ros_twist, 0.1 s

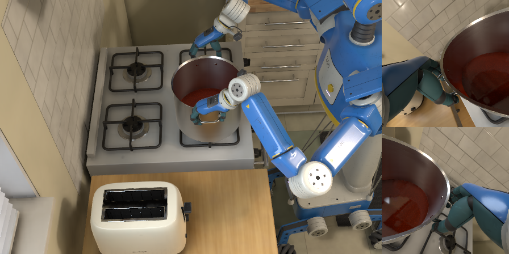R 539 -133 197, 2 14 -99, 99 -13 0, 62, tips 15 6 124, 21 89 125, 4 76 126. L 573 127 196, -2 -13 -99, -99 13 0, 60, tips 15 -7 124, 21 -88 125, 4 -76 125. Camera 711 1114 1454, -5 -61 -79, -99 14 -5

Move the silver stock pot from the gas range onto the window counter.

right_twist: {linear: {x: 0.000, y: 0.000, z: 0.000}, angular: {x: 0.00, y: 0.00, z: 0.00}}
right_gripper: {position: 0.032}
right_thumb: {thumb_x: 0.010, thumb_y: 0.131, thumb_z: -0.030}
right_index: {index_x: 0.000, index_y: -0.091, index_z: -0.010}
right_middle: {middle_x: -0.002, middle_y: -0.044, middle_z: -0.019}
left_twist: {linear: {x: 0.000, y: 0.000, z: 0.000}, angular: {x: 0.00, y: 0.00, z: 0.00}}
left_gripper: {position: 0.040}
left_thumb: {thumb_x: 0.010, thumb_y: -0.111, thumb_z: -0.040}
left_index: {index_x: -0.010, index_y: 0.081, index_z: -0.020}
left_middle: {middle_x: 0.000, middle_y: 0.046, middle_z: -0.010}
